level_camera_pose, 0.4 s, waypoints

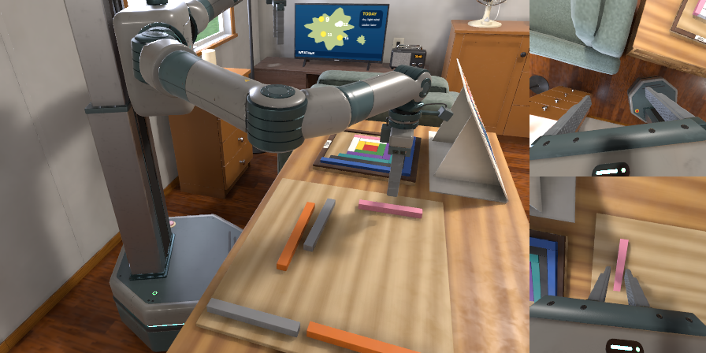R 301 517 803, 1 100 0, -33 0 -94, 33. L 45 302 1569, 0 100 0, 7 0 -100, 128. Base. Camera 595, -2 51 86, 100 3 0
R575629451501600500467500406033 L511575642500600500507500400128 B500500500

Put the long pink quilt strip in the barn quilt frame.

R575629449501600499467500406033 L511576643 B501500500
